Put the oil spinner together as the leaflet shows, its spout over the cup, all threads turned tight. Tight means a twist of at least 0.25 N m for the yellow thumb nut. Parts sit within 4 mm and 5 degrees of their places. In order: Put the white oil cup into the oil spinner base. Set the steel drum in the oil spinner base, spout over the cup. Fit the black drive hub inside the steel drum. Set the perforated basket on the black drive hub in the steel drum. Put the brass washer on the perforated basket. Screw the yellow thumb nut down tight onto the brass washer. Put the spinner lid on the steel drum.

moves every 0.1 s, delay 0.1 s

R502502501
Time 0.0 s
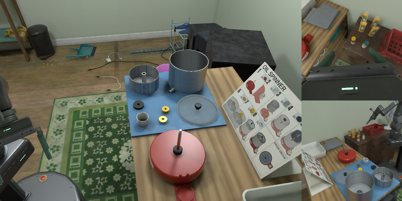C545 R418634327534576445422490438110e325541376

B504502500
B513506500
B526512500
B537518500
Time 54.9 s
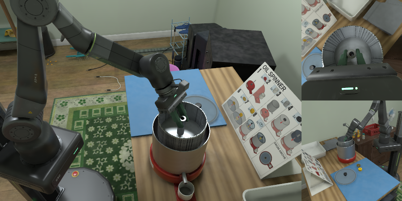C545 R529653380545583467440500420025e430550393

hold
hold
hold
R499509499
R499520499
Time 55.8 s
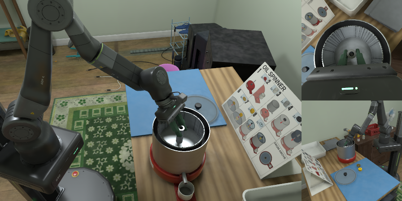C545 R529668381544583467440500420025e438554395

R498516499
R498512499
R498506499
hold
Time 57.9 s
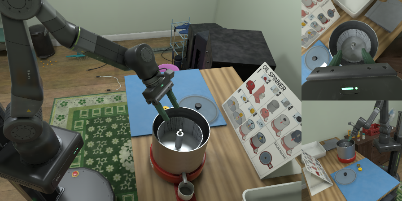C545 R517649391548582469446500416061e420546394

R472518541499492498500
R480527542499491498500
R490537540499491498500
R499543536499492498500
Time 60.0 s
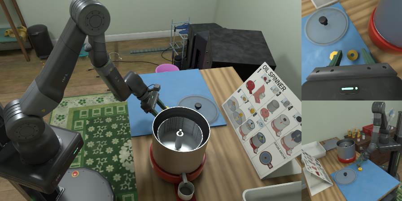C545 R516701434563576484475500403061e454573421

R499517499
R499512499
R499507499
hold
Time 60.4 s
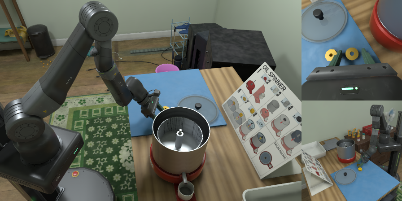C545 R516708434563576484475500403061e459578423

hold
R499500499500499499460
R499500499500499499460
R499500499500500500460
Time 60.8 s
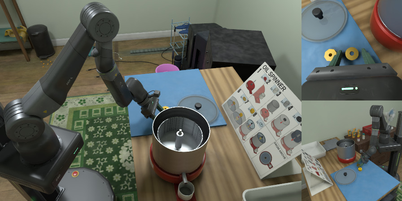C545 R516708434564575484476500403061e459579423

hold
R499500500500500500460
R499501500500500500490
R499501499500500500490
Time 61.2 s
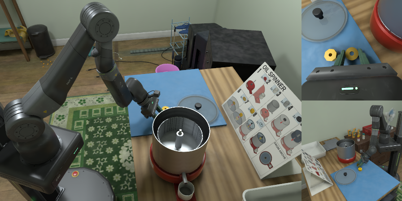C545 R516708434564575484476500403040e459579423

R499501499500500500490
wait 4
R499492499
R499481499
R499468498500501500500
R499458497
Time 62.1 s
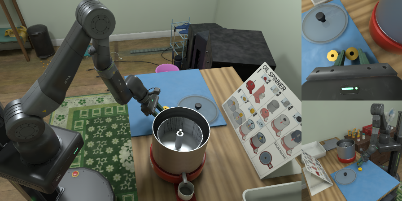C545 R516703434564576484476500403040e456575422

R500452493500503499500
R501451489500505499500
R502452486500506500500
R503452484500507500500
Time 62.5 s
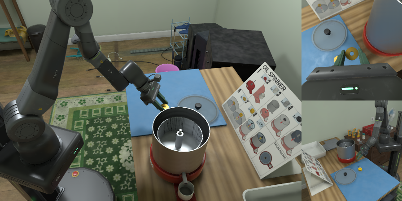C545 R517681430563575481471500404040e442562417

R504453480499507500500
R504456475499508500500
R506461469500509500500
R508466463500509500500
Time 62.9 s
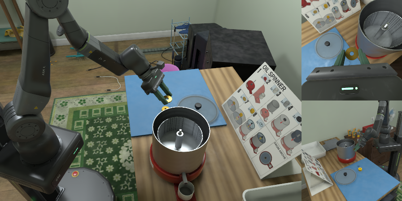C545 R519661421560576474460500408040e429553409

R509473458499508499500
R510480454499508499500
R511489452500508500500
R510496452500508500500
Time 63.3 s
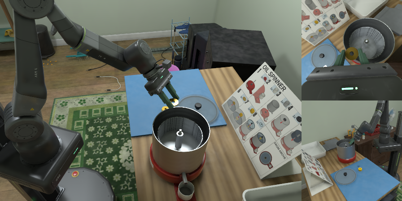C545 R523650402557575467449500414040e424549401

R509502456499506500500
R508507461499505499500
R506516471500504499500
R503524482
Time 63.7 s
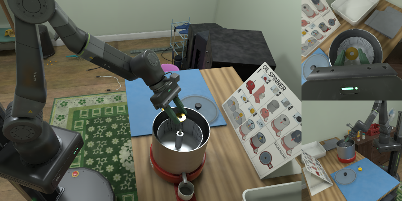C545 R528652384553575461442500419040e427549395

R501522492500501500500
R499516497
R498508499
R499503500
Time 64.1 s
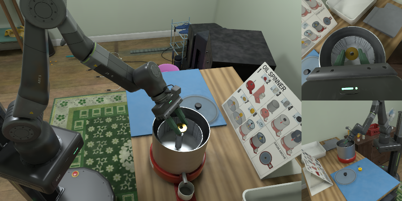C545 R528660381553575461440500420040e434552394

hold
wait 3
R498501500
R498502500
R499504500
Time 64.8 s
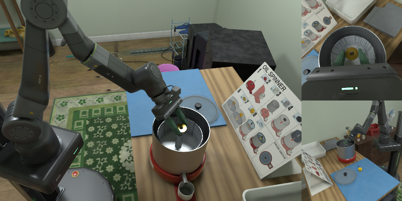C545 R528661381553575461440500420040e435552394

R499505500
R499505500
R499505499
R499505499
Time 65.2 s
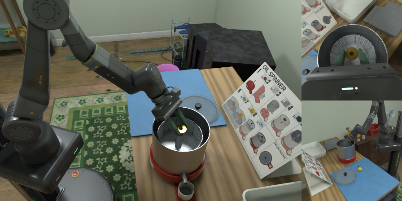C545 R528662381553575461441500420040e436553394

R498505499
R498505499
R499505500
R499506500
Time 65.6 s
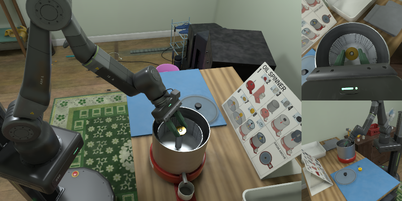C545 R528664381553575461441500420040e437554394

R499506500
R499505499
R499505499
R499505499
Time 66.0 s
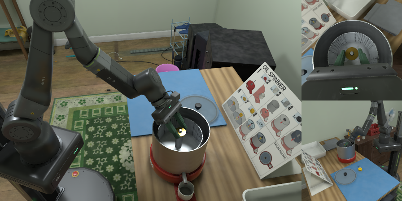C545 R528667381553575461440500420040e439555395

R499504500
hold
hold
hold
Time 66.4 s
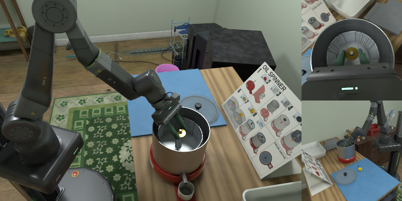C545 R528668381553575461440500420040e440555395

R499501499500500500512
hold
hold
hold
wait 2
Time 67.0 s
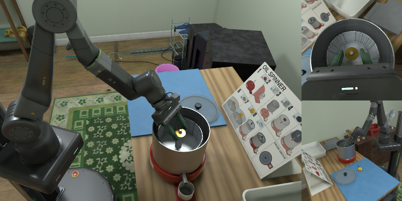C545 R528668381553575461440500420052e440555395

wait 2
R498491500
R498479500
R498467501
R498461505501500501505
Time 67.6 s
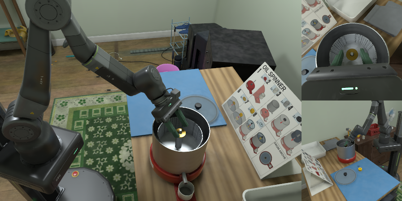C545 R528662381553575461440500420052e437553394

R497467520503499503500
R495479536504498506500
R494490548505497508500
R493497553506496509500
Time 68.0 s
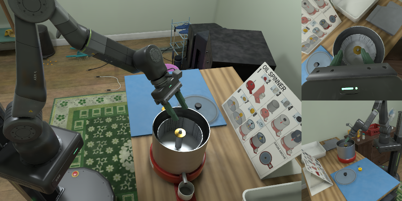C545 R527649392549580466442500418057e427549396

R493502555506496510500
R493507555507496510500
R493515554507496511500
R492522550507496512500
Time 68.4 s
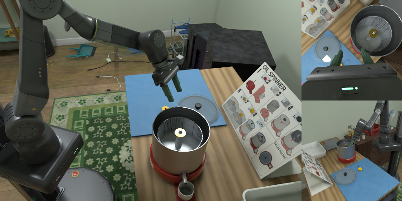C545 R524651417538589477448500415057e427551404

R493530545507496512500
R493537540507496511500
R494544534507495511500
R494548527507496511500
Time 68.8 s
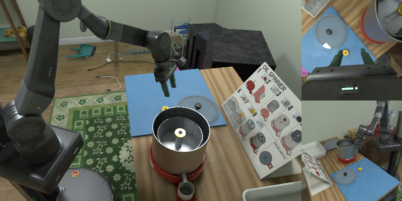C545 R521668438520597489454499411057e438560416

R495550522506496511500
R495550518505496510500
R495545515505497508500
R496538512504498507500
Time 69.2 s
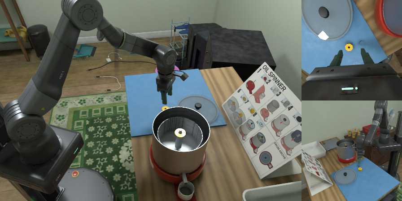C545 R519687447507600496459499409057e447568423

R497527509503498505500
R498517506502499503500
R498508502
hold
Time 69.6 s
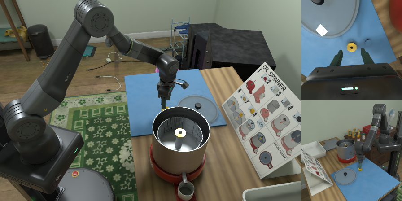C545 R518698450500600500461500408057e454576427

hold
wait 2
R499508499
R499517499
R499521499
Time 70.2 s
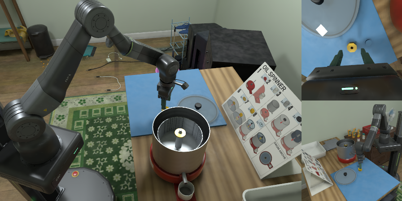C545 R518699450500600500461500408057e455577427

R499520499
R499517499
R499513499
R499507499
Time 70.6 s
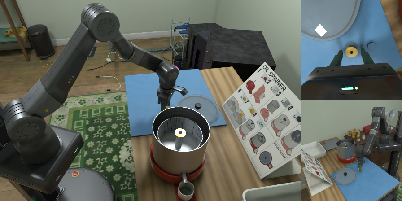C545 R519708450500600500461500408057e458582429

hold
hold
R499500500500500500460
R499500500500500500460
R499500500500500500460
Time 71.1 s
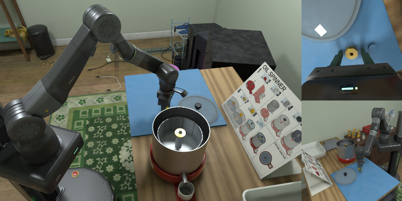C545 R519709450500600500461500408057e459583430

hold
hold
R499500499500500500463
hold
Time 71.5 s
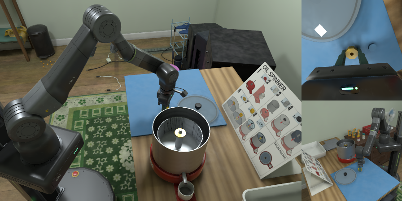C545 R519709450500600500461500408036e459583430

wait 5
R499490500
R499479499
R499465496
R499456492
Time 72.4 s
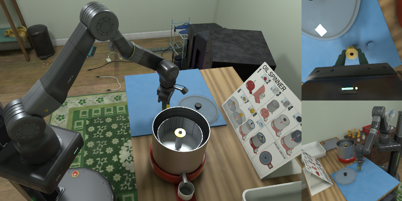C545 R519703450500600500461500408036e457580429

R501452483500499500500
R502454475
R503455471500499500500
R503456469
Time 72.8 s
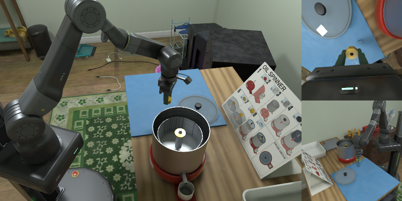C545 R520682442500600500462500408036e450569420

R502457468500499500500
R503459466
R503461463499499500500
R504465460499498500500
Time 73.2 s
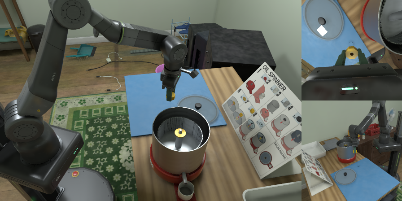C545 R522661425500600500463500407036e442559407

R504470456
R504475453500499500500
R505483450500499500500
R506490448500499500500
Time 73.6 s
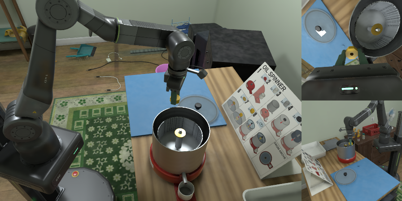C545 R524650408500600500465500406036e439556399

R505498448500499500500
R504505451
R503516463499499500500
R502524477
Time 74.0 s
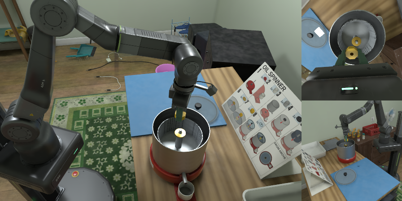C545 R527652384500600501466500406036e442556390

R500524490
R499517497
R498509500
hold
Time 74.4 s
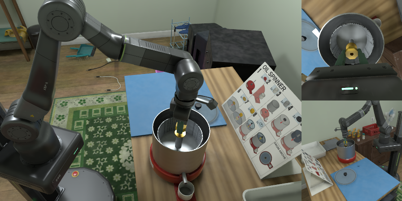C545 R527660382500600500467500406036e445558389

R499500500
hold
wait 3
R499502500
R499504500
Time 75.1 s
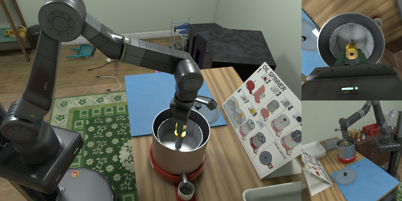C545 R527660382500600500467500406036e446558389

R499504500
R499504499
R499505499
R499505500
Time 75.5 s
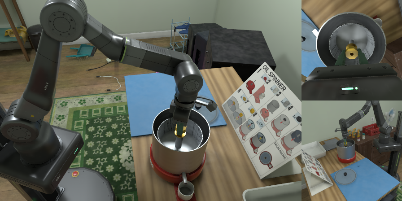C545 R527662382500600500467500406036e446558389

R499505500
R498505500
R498505499
R499505499
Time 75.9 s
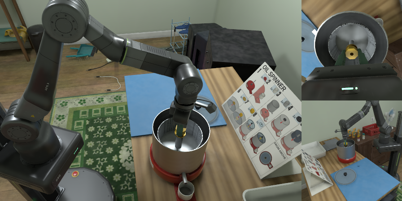C545 R527664382500600500467500406036e447559389

R499504500
R499500500
hold
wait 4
R499500499500522500500
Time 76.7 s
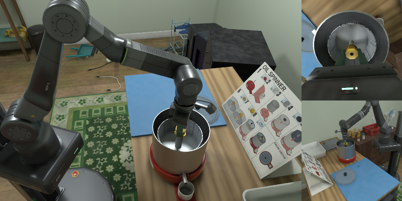C545 R527664382500600500467500406036e448559389

R499500499500544500500
R499500499500551500500
R499501499500552500500
R499501499500552500500
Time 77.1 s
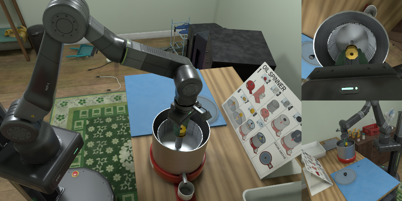C545 R527664382500600500424500435036e448559389

R499501500500552500500
R499501500500552500500
R499501500500552500500
R499501500500552500500
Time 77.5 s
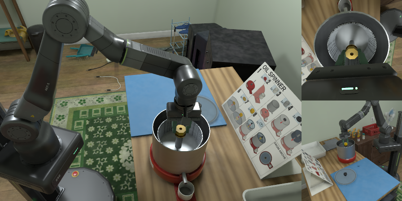C545 R527664382500600500400500508036e448559389

R499501499500552500500
R499501499500552500500
R499501499500552500500
R499501499500552500500
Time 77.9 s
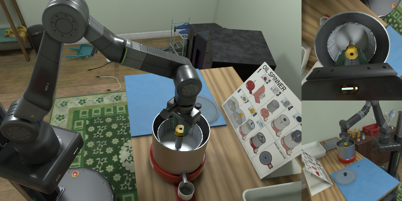C545 R527664382500600500444500583036e447559389

R499501499500552500500
R499501499500552500500
R499501499500552500500
R499501499500552500500
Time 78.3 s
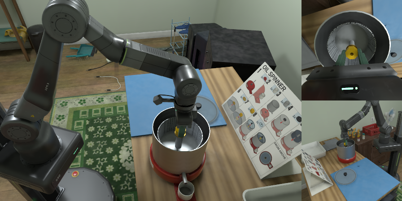C545 R527664382500600500510500600036e447559389

R499501499500552500500
R499501499500552500500
R499501499500552500500
R499501499500552500500
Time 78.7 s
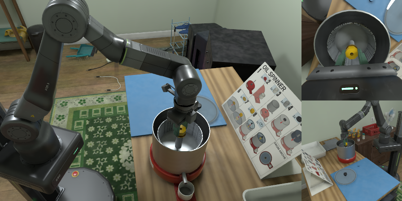C545 R527664382500600500584500555036e447559389

R499501499500552500500
R499502499500552500500
R499502499500552500500
R499502499500552500500
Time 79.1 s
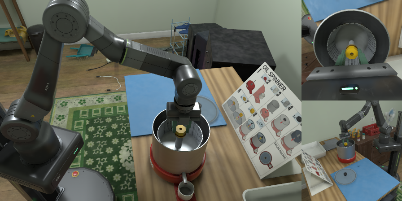C545 R527665382500600500599500489036e448559389

R499502499500552500500
R499502499500553500500
R499502499500549500500
R499502499500530500500
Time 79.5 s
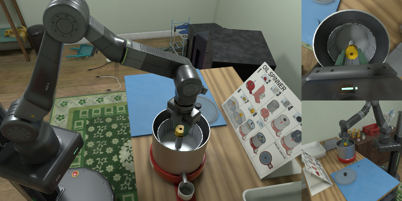C545 R527665382500600500562500421036e448559389

hold
hold
R499502499500500500500
hold
R499500500
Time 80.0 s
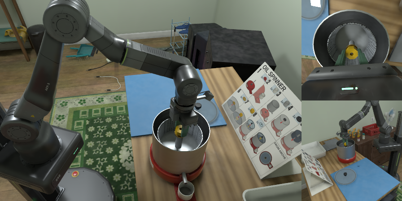C545 R527665382500600500538500408036e448559389

hold
hold
hold
R499500499500500500511
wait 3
R499501500500498500500
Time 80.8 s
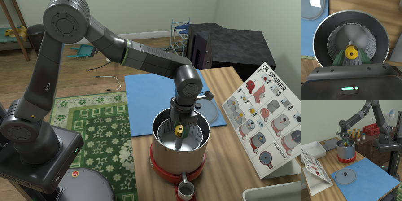C545 R527664382500600500538500408047e448559389

R498501500500482500500
R498502499500462500500
R498501499500451500500
R499501500500449500500
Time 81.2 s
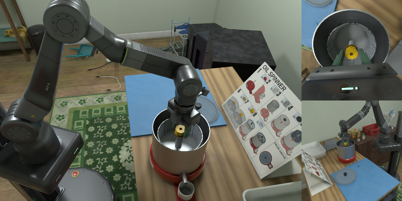C545 R527665382500600500570500429047e448559389

R499500500501449500500
R499500499501448500500
R499500499500448500500
R498501500500449500500
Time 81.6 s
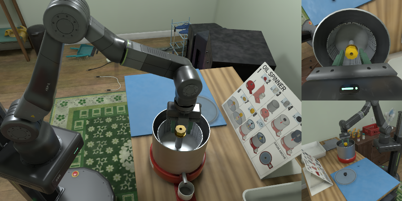C545 R527665382500600500600500499047e448559389

R498501500500449500500
R499500500500448500500
R499500500500448500500
R499501499500449500500
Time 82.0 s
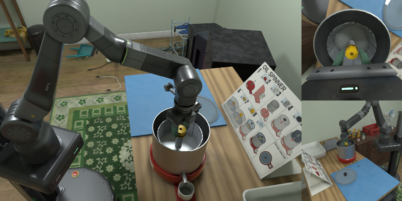C545 R527665382500600500571500570047e448559389

R499501499500449500500
R499500500500449500500
R499500500500449500500
R498500500500448500500
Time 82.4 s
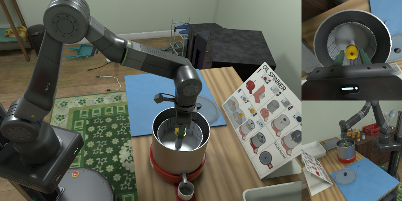C545 R527665382500600500491500600047e448559389

R498500499500448500500
R499500499500449500500
R499501500500449500500
R499501500500448500500
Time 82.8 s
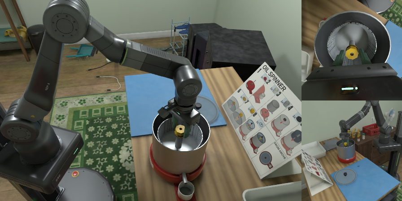C545 R527665382500600500423500564047e448559389

R499500500500448500500
R499500499500449500500
R499500499500449500500
R499500500500449500500
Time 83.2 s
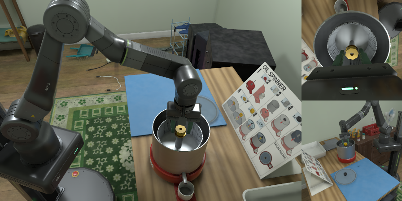C545 R527665382500600500400500501047e448559389

R498501500501448500500
R498501500501448500500
R499500499500449500500
R499500499500450499500
